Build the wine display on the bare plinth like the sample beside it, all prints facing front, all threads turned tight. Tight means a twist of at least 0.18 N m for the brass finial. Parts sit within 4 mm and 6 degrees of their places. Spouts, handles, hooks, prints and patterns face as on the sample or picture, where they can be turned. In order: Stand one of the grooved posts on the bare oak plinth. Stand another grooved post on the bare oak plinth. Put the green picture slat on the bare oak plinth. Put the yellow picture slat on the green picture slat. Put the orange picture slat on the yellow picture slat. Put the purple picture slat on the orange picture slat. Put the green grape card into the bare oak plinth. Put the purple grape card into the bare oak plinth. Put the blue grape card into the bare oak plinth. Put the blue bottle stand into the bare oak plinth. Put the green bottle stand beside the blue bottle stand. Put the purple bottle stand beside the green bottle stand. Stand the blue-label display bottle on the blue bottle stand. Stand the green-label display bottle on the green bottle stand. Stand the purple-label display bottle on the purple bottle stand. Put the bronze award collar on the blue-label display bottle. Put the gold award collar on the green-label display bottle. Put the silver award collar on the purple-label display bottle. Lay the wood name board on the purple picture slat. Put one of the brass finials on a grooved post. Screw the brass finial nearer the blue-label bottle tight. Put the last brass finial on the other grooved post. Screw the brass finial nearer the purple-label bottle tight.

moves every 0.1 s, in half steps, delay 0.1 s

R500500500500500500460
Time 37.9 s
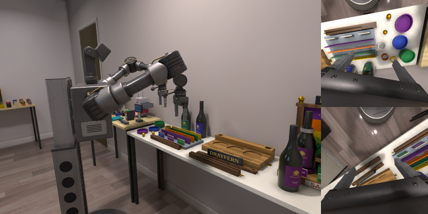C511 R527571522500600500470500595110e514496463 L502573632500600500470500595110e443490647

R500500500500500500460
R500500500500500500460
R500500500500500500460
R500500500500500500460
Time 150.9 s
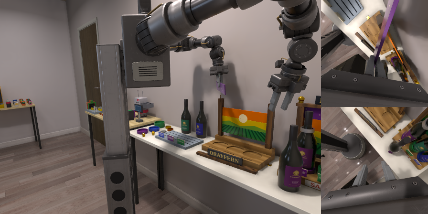C511 R606540423493594533598500520040e568450360 L599529558507596474600492498005e548457617

L550482479500460500500
L553494476501460499500
L554506474500462497500
L557512474500460497500
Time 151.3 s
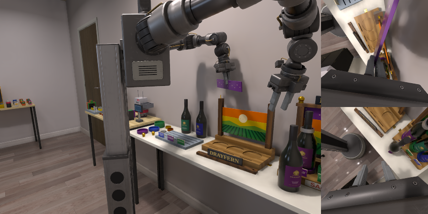C511 R606540423493594533598500520040e568450360 L608528553514596477597491523005e554456611

L557516477500460497500
L556518476501460499500
L556520476501462499500
L553522476501464499500
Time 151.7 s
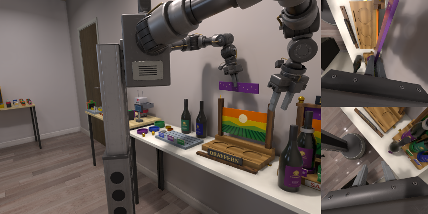C511 R606540423493594533598500520040e568450360 L622533548521596483585490552005e562458602

L546528480500468497500
L531536488500478497500
L517542494500488500500
L507538498
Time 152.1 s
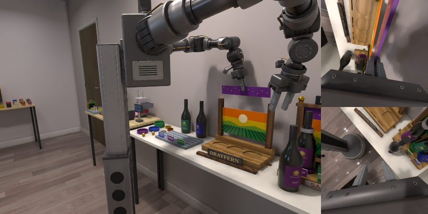C511 R606540423493594533598500520040e568450360 L628540545524596486577490563005e566463595

L500528500500498500500e503512497
L499514501e500500500
hold
L499498499
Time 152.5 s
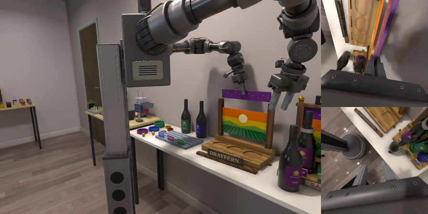C511 R606540423493594533598500520040e568450360 L628543545524596486576490564005e567465595

hold
hold
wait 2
L497506500
L497512500
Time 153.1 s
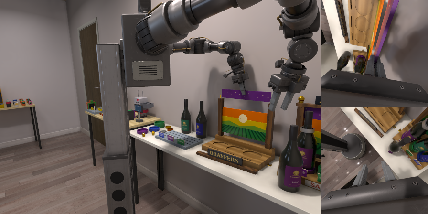C511 R606540423493594533598500520040e568450360 L628543545524596486576490564005e567465595

L499512499
L500508500
L499506499
L496508499
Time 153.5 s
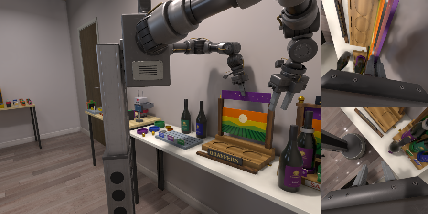C511 R605540423493594533598500520040e568450360 L627545545524596486576490564005e567466595

L494508497500500500500
L494512497499500501500
L500514500493502507500
L504516501488500513500
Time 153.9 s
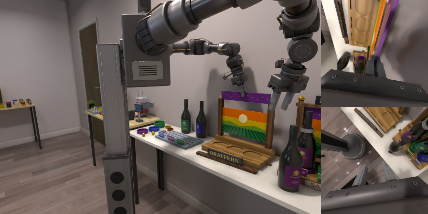C511 R606540423493594533598500520040e568450360 L627547545524596486577490563005e567467595

L503510503490500510500
L501502501
hold
hold
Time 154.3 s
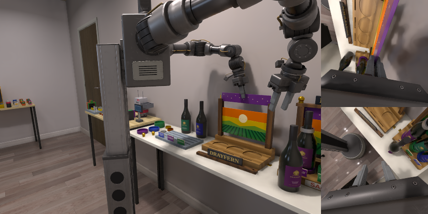C511 R606540423493594533598500520040e568450360 L627549545518596481577498564005e567469594

L500520500
L501540501500500503500
L500552503
L501546501499500501500
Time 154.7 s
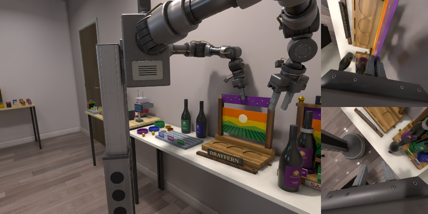C511 R606540423493594533598500520040e568450360 L628555545517597481577499564005e568473593

L500536500
L500518500
L500506500
hold
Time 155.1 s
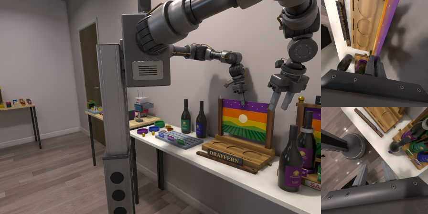C511 R605540423493594533598500520040e568450360 L628560545517597480577500564005e568476593

hold
hold
L499506501500500500526
hold
hold
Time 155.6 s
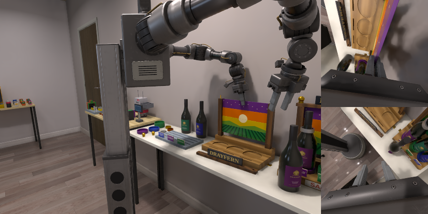C511 R605540423493594533598500520040e568450360 L628560545517597480577499564006e568476593

hold
hold
hold
hold
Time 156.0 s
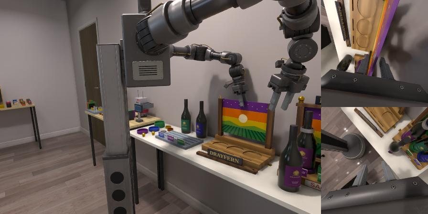C511 R606540423493594533598500520040e568450360 L628561545517597480577499564031e568476593

L500498500
L500488500
L500472500
L496454502
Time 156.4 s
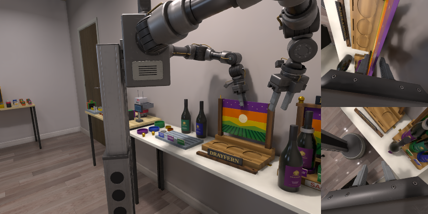C511 R606540423493594533598500520040e568450360 L628559545517597480577499564031e568475593

L486440503
L462448508501500501500
L431478517502500504500e470480549
L407508525503500506500
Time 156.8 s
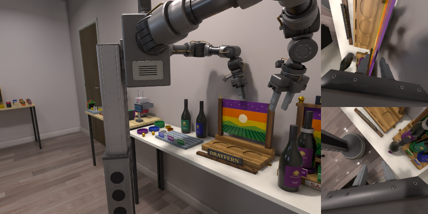C511 R606540423493594533598500520040e568450360 L620549547516597481577499564031e564469600

L399524528506500505500
L397536527506500505500
L402546525506500505500
L404554522506500505500
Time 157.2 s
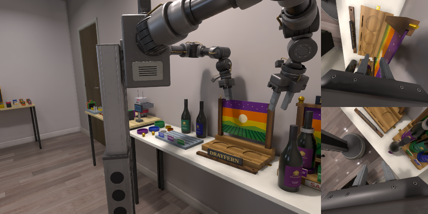C511 R606540423493594533598500520040e568450360 L600555553513598485577499564031e556473611

L409562521506500505500e468528533
L413566522504500507500
L412570524504500507500
L413572522506500505500
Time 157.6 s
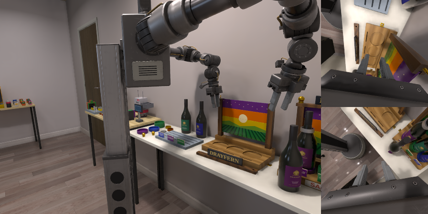C511 R606540423493594533598500520040e568450360 L583567557510599489577500564031e550480617

L414570524506500505500
L413570522506502505500
L413568522504502504500
L413570522504500504500
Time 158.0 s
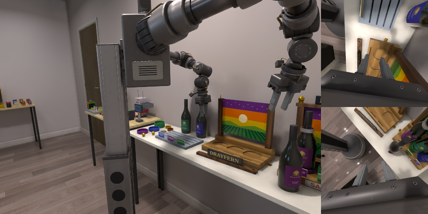C511 R606540423493594533598500520040e568450360 L565582562506600493577500563031e543490621

L413570522506500505500e466542515
L413570522506500505500
L416568522506500505500
L416568522504500504500
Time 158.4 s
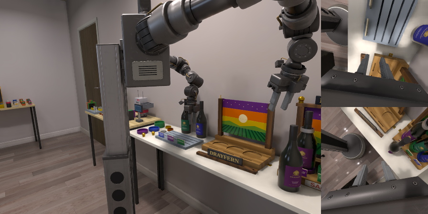C511 R606540423493594533598500520040e568450360 L547597567503600496577500563031e535499624

L419568522506500503500
L434566517506500503500
L462558511
L486540503
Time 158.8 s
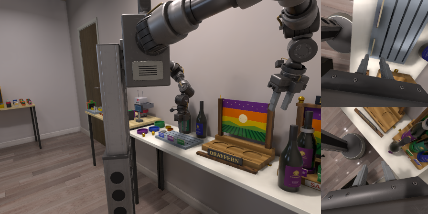C511 R605540423493594533598500520040e568450360 L532612571500600500577499563031e527509625

L497518500
hold
hold
hold
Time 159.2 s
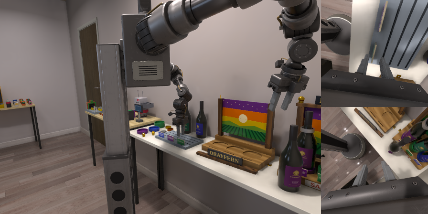C511 R606540423493594533598500520040e568450360 L532614571500600500577499563031e526510624

hold
hold
hold
L500514497499500501500e507504493
L500530494
